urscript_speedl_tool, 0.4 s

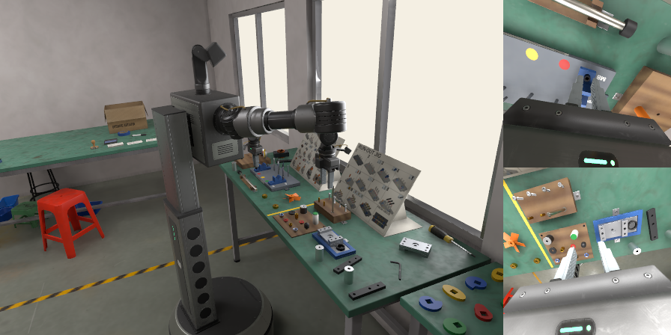R 266 593 1296, 0 100 0, 35 0 -94, 41. L -25 745 1973, 2 100 1, -44 0 90, 16. Base. Camera 810, -3 36 93, 100 7 0

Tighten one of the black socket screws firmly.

speedl(in_tool([0.000, 0.000, 0.000, 0.00, 0.00, 0.00]), a=5) # right
rq_move(160) # right
speedl(in_tool([0.001, -0.001, 0.030, 0.00, 0.01, -0.12]), a=5) # left
rq_move(251) # left
set_base([0.000, 0.000, 0.000])
